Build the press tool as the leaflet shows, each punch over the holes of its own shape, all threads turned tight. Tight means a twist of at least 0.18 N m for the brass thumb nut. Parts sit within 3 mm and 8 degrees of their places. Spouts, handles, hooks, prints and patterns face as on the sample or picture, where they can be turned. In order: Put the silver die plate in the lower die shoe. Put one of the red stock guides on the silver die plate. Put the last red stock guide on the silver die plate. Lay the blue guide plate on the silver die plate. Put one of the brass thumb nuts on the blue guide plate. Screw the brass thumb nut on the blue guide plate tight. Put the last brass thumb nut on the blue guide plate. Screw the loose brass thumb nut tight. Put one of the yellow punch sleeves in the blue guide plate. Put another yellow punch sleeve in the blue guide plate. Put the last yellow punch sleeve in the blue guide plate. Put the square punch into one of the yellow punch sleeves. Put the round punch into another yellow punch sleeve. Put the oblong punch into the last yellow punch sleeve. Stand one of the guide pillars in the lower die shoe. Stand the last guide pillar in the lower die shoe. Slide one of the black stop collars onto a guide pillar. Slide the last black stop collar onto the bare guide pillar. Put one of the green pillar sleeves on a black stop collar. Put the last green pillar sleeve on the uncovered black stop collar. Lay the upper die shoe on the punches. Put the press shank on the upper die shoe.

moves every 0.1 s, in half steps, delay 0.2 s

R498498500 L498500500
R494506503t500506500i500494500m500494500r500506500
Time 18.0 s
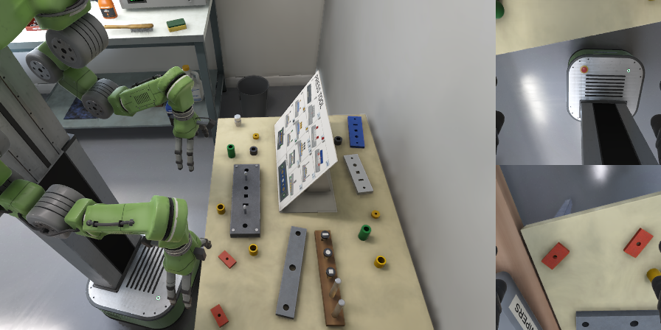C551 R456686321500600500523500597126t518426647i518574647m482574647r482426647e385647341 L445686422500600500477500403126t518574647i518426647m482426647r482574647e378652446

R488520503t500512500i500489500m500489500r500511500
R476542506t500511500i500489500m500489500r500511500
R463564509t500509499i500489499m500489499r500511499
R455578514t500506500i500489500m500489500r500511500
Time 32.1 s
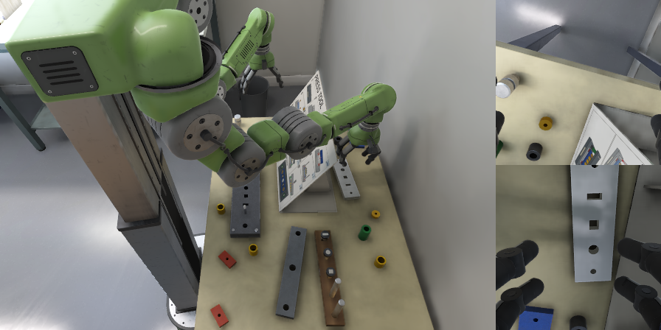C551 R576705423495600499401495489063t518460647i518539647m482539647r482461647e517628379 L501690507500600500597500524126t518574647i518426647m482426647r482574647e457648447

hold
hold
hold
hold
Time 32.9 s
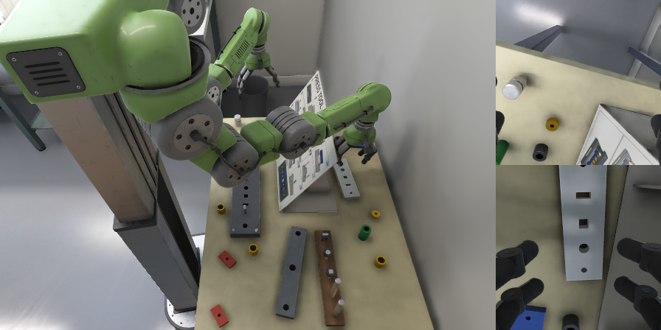C551 R574704423496600500401496489063t518460647i518539647m482539647r482461647e515628378 L498690507500600500597500524126t518574647i518426647m482426647r482574647e454648447

R503514499499500502500
R496528499499500504500
R491536501501500504500
R489542503501500504500
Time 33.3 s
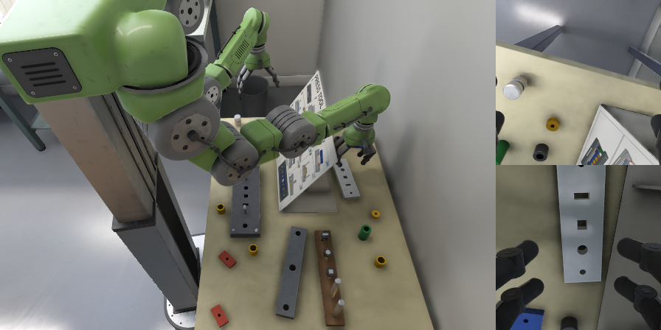C551 R574706423495600499401495489063t518460647i518539647m482539647r482461647e515628379 L499690507500600500597500524126t518574647i518426647m482426647r482574647e454648447

R491538501
R496530501501502503500
R498516499
R499504497 L499498497
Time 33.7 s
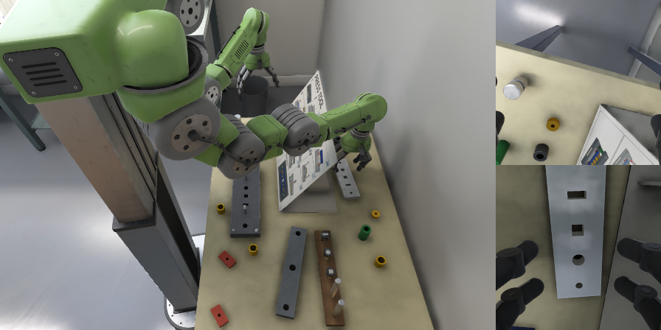C551 R573715424492600499401492489063t518460647i518539647m482539647r482461647e518629381 L499690507500600500597500524126t518574647i518426647m482426647r482574647e454648447

hold
hold
R497502497
R497508497
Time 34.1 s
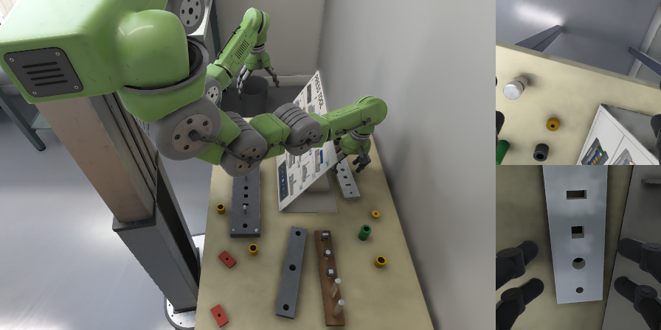C551 R573716424491600499401491490063t518460647i518539647m482539647r482461647e519629381 L499690507500600500597500524126t518574647i518426647m482426647r482574647e454648447

R497518497500498500500
R497526497
R497524497
R499516497
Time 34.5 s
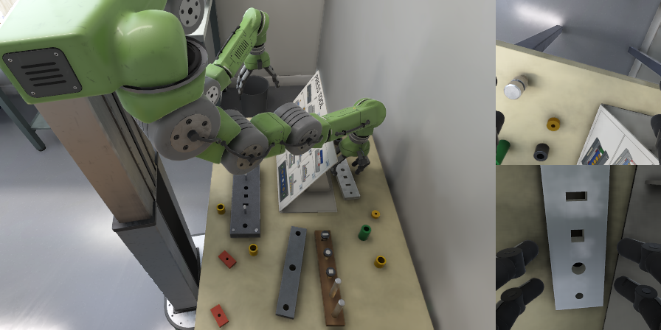C551 R572721424491600499401491489063t518460647i518539647m482539647r482461647e520629382 L498690507500600500597500524126t518574647i518426647m482426647r482574647e454648447

hold
R497500497
hold
hold
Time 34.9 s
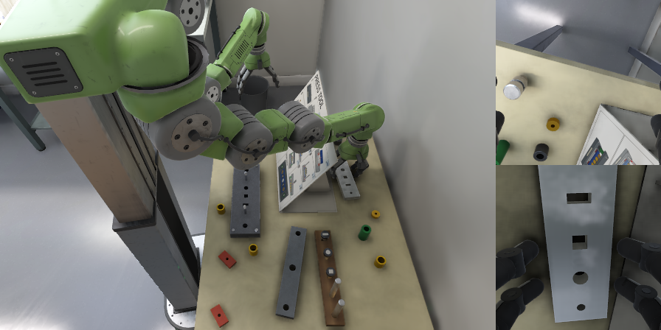C551 R573723424491600499401491489063t518460647i518539647m482539647r482461647e521629383 L499690507500600500597500524126t518574647i518426647m482426647r482574647e454648447

R498500499t500503500i500497500m500497500r500503500
Rt500508500i500492500m500492500r500508500
Rt500512500i500488500m500488500r500512500
Rt500504499i500495499m500495499r500505499
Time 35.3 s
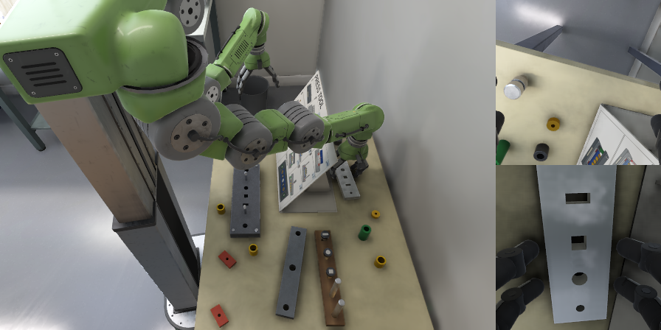C551 R572723424491600499401491489061t518462647i518538647m482538647r482462647e521629383 L498690507500600500597500524126t518574647i518426647m482426647r482574647e454648447

Rt500513497i500480495m500480495r500520495
Rt500525491i500462485m500462485r500536486
R499490497t500534486i500452477m500452477r500547477
R499480497
R501462498m500455478
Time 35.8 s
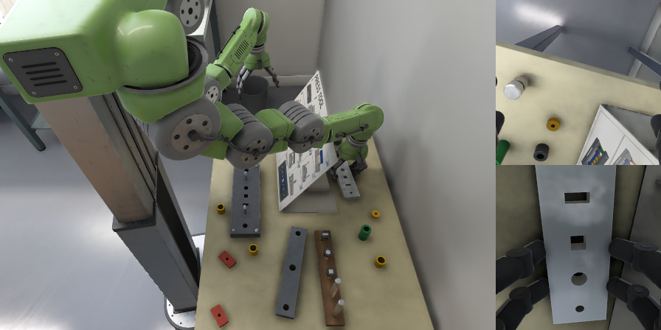C551 R572723424491600499401491489046t518469646i518532646m482531646r482469646e521629383 L498690507500600500597500524126t518574647i518426647m482426647r482574647e454648447

R497446497t500533486i500454476m500454476r500546477
R500414500t500530488m500454477r500543480
R500388500t500528489i500456477m500456478r500540482
R499374502t500525490i500457478m500457479r500537484
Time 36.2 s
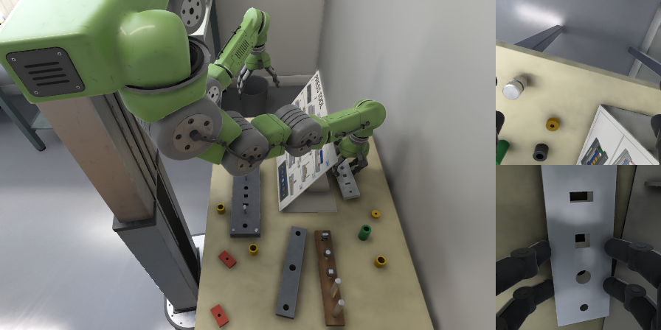C551 R572718423491600499401491489040t518473645i518529647m482529646r482473645e518630381 L499690507500600499597500524126t518574647i518426647m482426647r482574647e454648447

R499370502t500523491i500459480m500459481r500534486e497450501 Le501502503
R500370500t500522493i500461482m500461483r500532488
R500370500t500521493i500463483m500463484r500531489
R498372499t500520493r500530489
